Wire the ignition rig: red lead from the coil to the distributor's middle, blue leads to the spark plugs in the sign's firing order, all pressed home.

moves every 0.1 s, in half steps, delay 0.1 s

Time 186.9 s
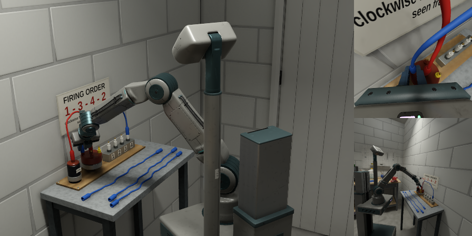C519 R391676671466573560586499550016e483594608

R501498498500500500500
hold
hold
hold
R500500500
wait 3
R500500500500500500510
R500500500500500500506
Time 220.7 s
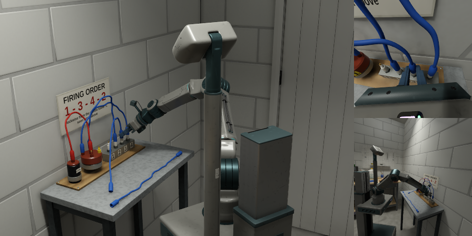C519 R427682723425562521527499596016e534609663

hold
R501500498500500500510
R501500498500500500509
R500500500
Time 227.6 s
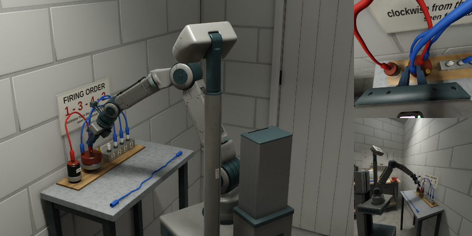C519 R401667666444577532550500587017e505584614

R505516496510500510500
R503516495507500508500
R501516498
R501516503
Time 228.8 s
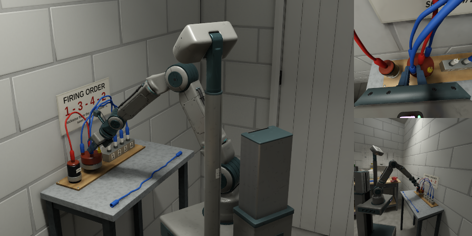C519 R402676665439570536549498587017e500585610

R503540499
R503542499
R503540499
R503528499
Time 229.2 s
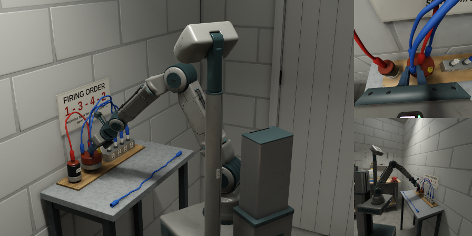C519 R402676665438569537550498587017e499585609

R503516499
R503506499
R503498499
R503496499
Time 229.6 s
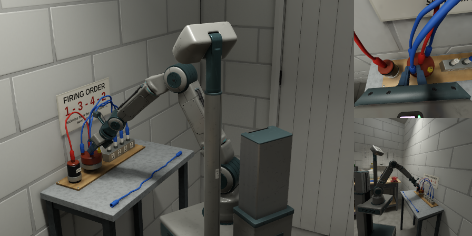C519 R402676665440571536550498587017e500585610

hold
hold
R501498498
hold
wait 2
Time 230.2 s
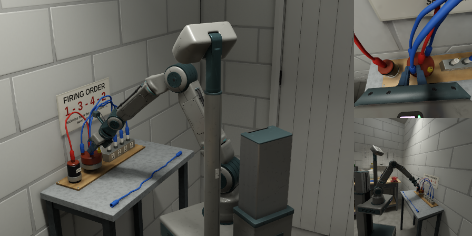C519 R401676665440572536550498587017e500585610

R500500500
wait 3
R500500500500500500510
R500500500500500500508
hold
hold
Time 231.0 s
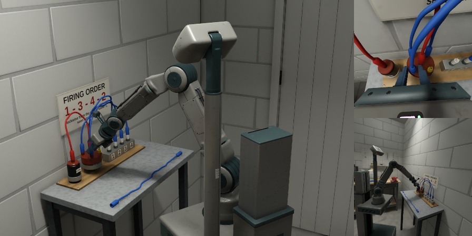C519 R401676665440572536550498587025e500585610

R505496499
R522488490
R543478481498498499500
R570470476501494494500
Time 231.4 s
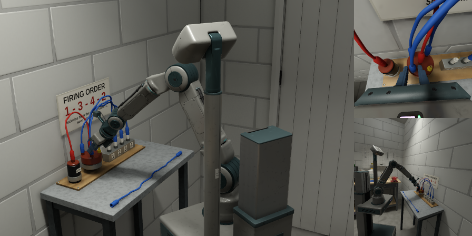C519 R404675663440572535549498587025e505582609

R586474483505488484500
R589494506507476472500
R586514531509466461500e541494524
R585526545510460455500
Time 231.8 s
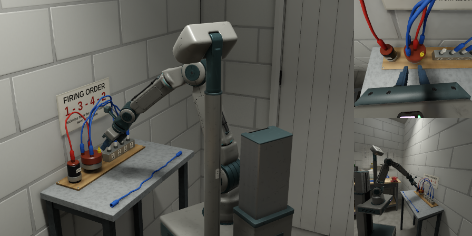C519 R423671662448579532537487592025e519578610

R585526545513458454500
R586526550514458452500
R587526553514458452500
R589526554514458452500
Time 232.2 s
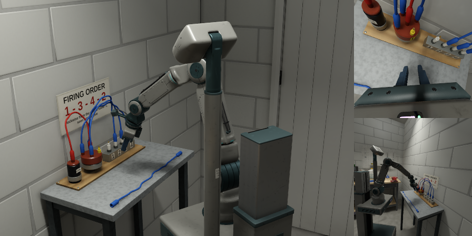C519 R441677673470591527500472596025e521579615

R589524554514460452500
R589522554515460451500
R587522553515460451500
R588520556514460452500
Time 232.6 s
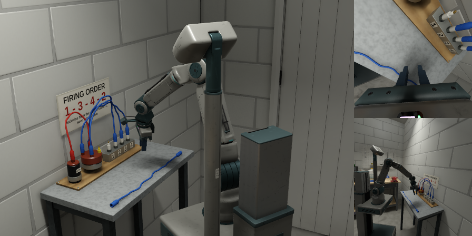C519 R461683684496595531460470587025e521581619

R588520556514460452500
R586520555514460452500
R582518554515460453500
R573516549512464459500
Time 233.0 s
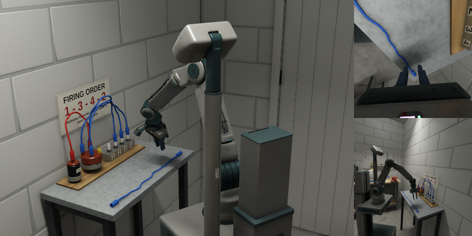C519 R480687696518589542428483567025e520582623

R561514542511470465500
R545510531508478475500
R528504519506484482500
R516502509
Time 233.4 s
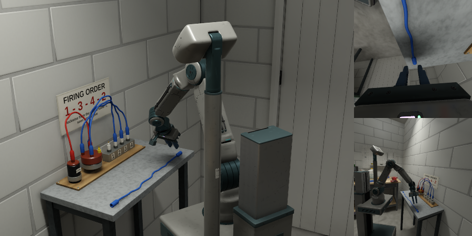C519 R492690703529580553413499550025e519583625

hold
hold
hold
hold
R503518518
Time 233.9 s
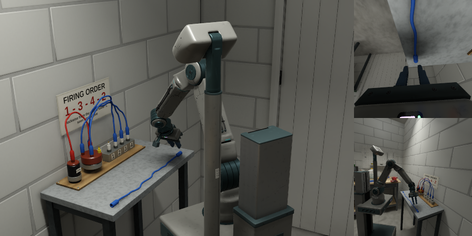C519 R494690704530579554412500548025e519584625

R508536535500498500500
R511550545
R512554544
R509548533
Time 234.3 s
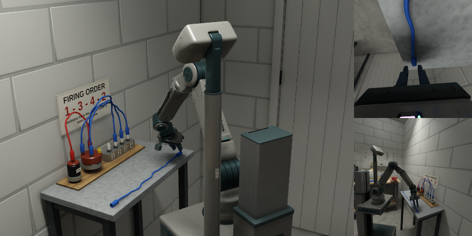C519 R496700713529579554412500547025e515589635

R506536517
R503518506502498501500
hold
hold
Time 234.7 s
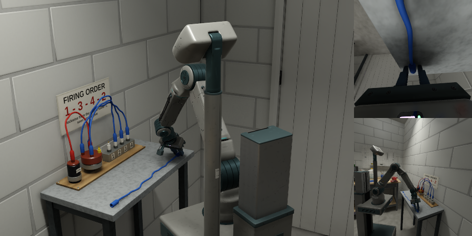C519 R497705715529579555412500547025e514592638

hold
R500500500500500500475
hold
hold
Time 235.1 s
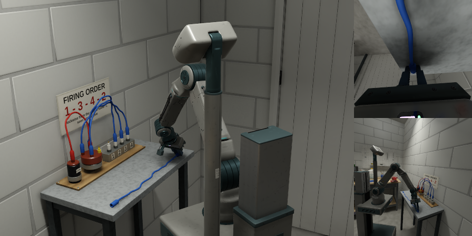C519 R497705715529579555412500547016e514592638

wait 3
R498488499498502503500
R497468498495508509500
R487450495492514518500
R471442490486520529500
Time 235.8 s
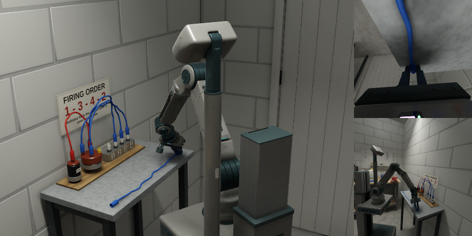C519 R496700715527581552414497550016e518589635

R450446483481526537500
R433456480479530544500
R423464478477532547500
R419466476477532547500
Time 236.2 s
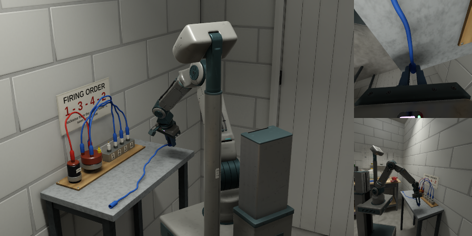C519 R484689712510592537429481568016e524586633

R419466476477532547500
R418464478477532547500
R419466481477532547500
R417468480477532547500
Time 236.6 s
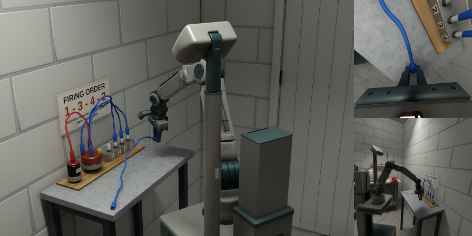C519 R467681707483596522456472585016e528586635

R414470478479534548500
R409474477479534548500
R408478479477532547500
R408478479477532547500
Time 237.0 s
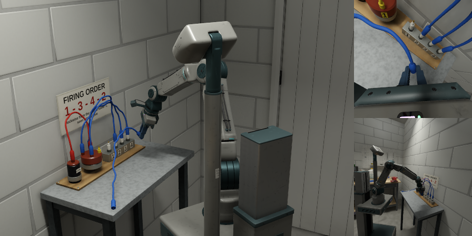C519 R447675703454588516488476596016e530588637

R409478482477532547500
R406478482477532547500
R407490492481528540500
R413504503488518528500
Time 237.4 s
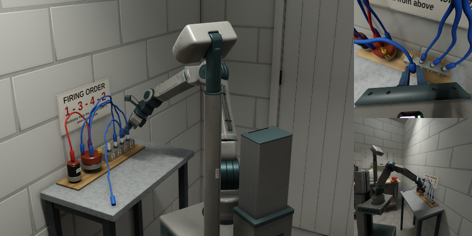C519 R427670700431570517517493598016e530592644

R427512506493510517500
R449514508495506509500
R472508505
R489504503499502502500
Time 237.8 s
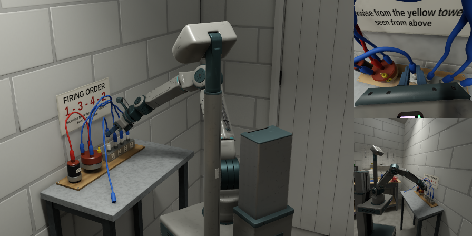C519 R413672701424562519524500597016e525598650

hold
hold
hold
hold
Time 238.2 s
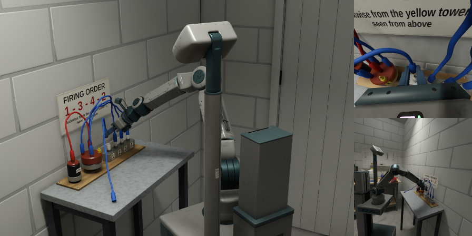C519 R413672702424562519525500597016e525598650

hold
hold
hold
hold
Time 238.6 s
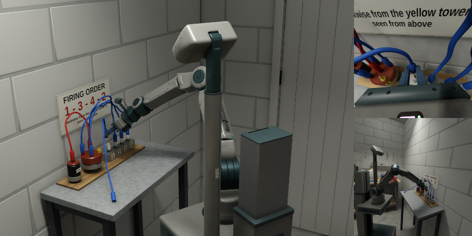C519 R413672702424562519525500597016e525598650

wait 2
R507504500501500503500
R513508498502500504500
R513512501502500504500
R507514500502500504500
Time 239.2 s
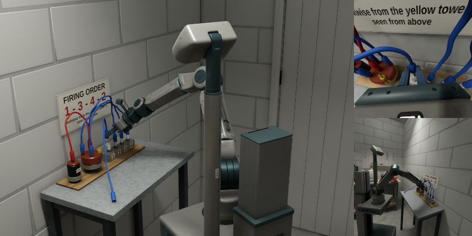C519 R414674702423561520525499597016e528599652

R503516499
R503516499
R501516498
R500516500
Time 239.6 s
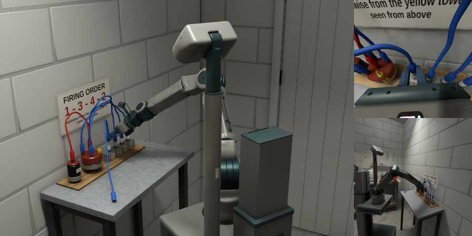C519 R415677701422559521525499597016e530602655

R500516500
R500518500
R500518500
R500522500
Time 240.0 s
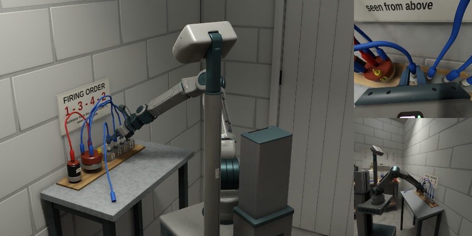C519 R415680702422559521525499597016e530604657

R500530500
R500534500
R500542500
R500548500
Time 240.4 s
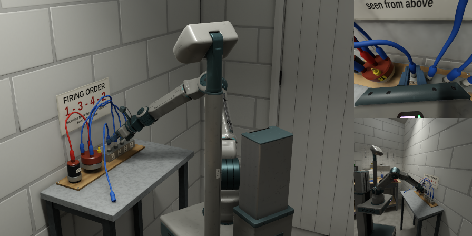C519 R415681701421557522525498597016e532606660

R498550499
R498542499
R500528500
R500516500
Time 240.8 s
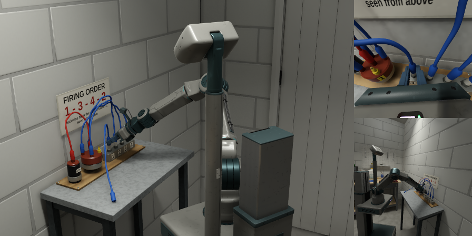C519 R415682702420556522525498597016e532607660

R500506500
R500498500
R498496499
hold
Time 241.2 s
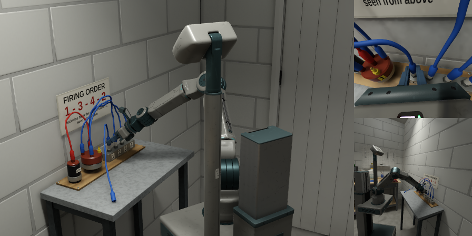C519 R415682702422559521525499597016e530604658

hold
hold
hold
hold
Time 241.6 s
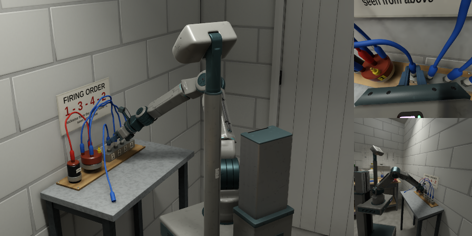C519 R415682702423560521525499597016e529604658

hold
hold
hold
R500500500500500500500
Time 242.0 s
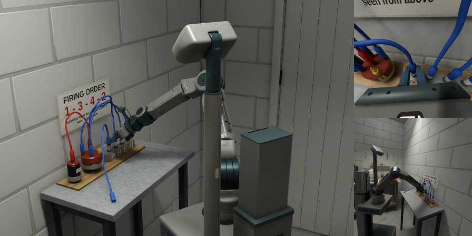C519 R415682702423560521525499597016e529604657

hold
hold
hold
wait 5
R500500500500500500510
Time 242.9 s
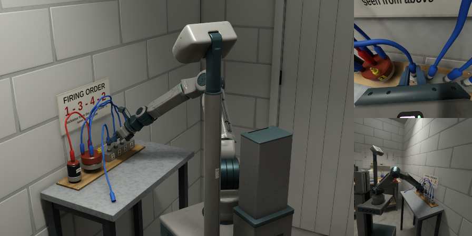C519 R415682702423560521525499597016e529604657

R500500500500500500509
hold
hold
R508494498
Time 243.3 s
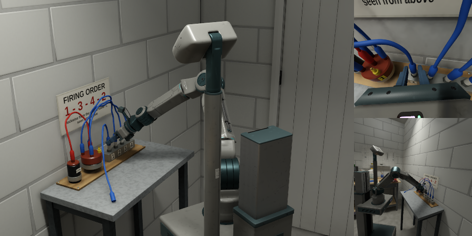C519 R415682702423560521525499597025e529604657

R525484493
R544476484
R562470473497502498500
R561478447487506490500
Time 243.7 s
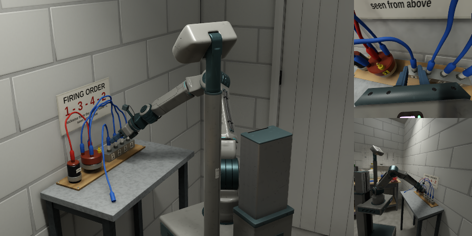C519 R424678698423561521526500597025e537599653

R543494410474510478500
R525510385465514468500
R515516375461518464500
R513516374461520464500
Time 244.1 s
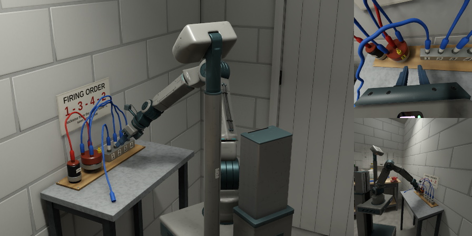C519 R430679675438578511537516592025e527584630

R513516374461520463500
R513516374461520463500
R512514373461518463500
R510514372461518463500
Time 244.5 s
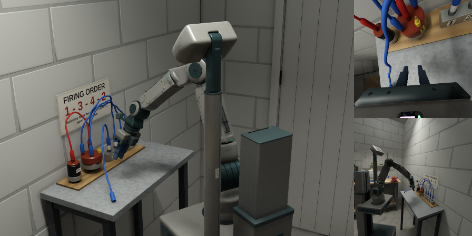C519 R432682648460591493555530578025e519580616

R510512376460518465500
R508510387465516468500
R507508405471514474500
R507506425477510480500
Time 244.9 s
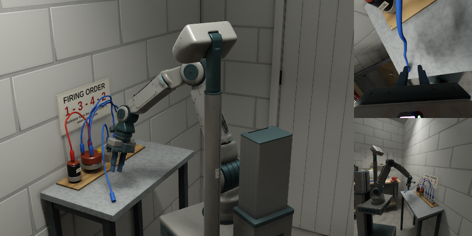C519 R433684623479594473572534561025e513581613

R504504449483506485500
R501502470489504491500
R500500488
hold
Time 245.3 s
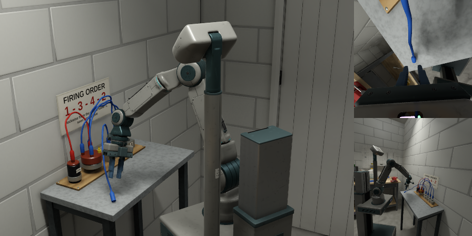C519 R433685616484592465576534555025e511582614

hold
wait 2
R502524489
R501548478500498500500
R500564472
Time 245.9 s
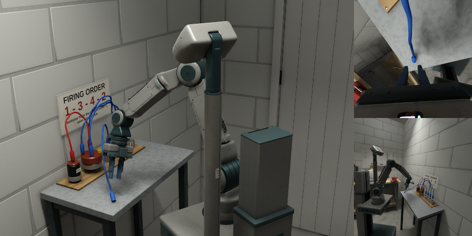C519 R434689614484592465576534555025e509583615

R497566473
R491556483
R488542493
R493522500
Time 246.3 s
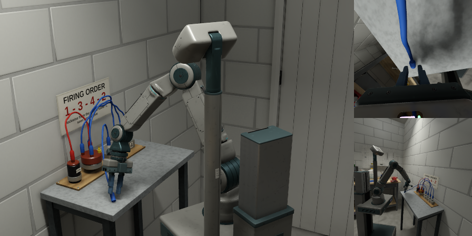C519 R432701610485592465576534556025e502587620

hold
R500498500
hold
hold
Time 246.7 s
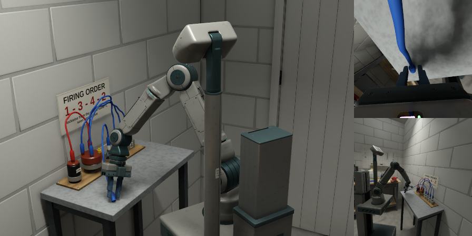C519 R431703610485592465576534556025e501587620

hold
R500500500500498500475
hold
hold
hold
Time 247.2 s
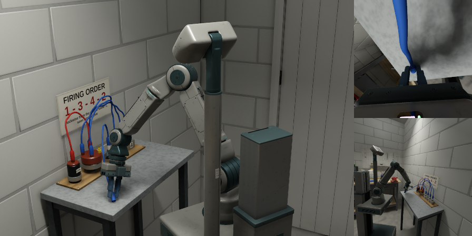C519 R431703610485592465575534557017e501587620

hold
hold
R501488503502500501500
R500466504505500503500
R496444519512496507500
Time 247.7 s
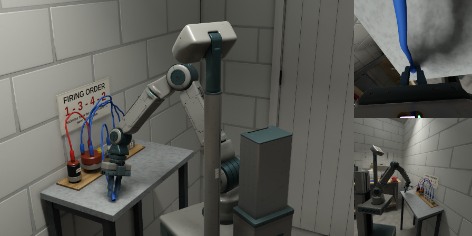C519 R431700610484593466575534557017e503586618

R490428541521494512500
R484422567529492517500
R479422592536490521500
R474428608540488523500
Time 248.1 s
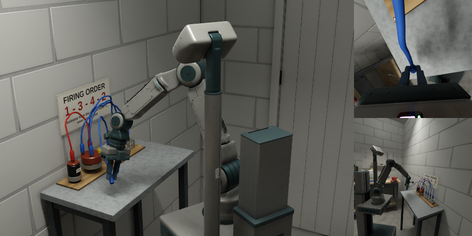C519 R428683624475596485567529568017e513580610

R473430614541488524500
R473438618543488525500
R471450622543488525500
R467462624541488524500
